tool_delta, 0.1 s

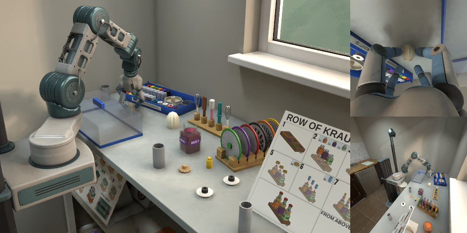R -210 650 1715, -9 94 34, -84 -25 48, 52, tips 0 -35 157, 36 0 157, 0 35 157, -35 0 157. Base. Camera 701, 0 39 92, 100 1 0

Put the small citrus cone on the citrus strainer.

R505494519500500500501t500500500i500500500m500501500r500500500 B500500500
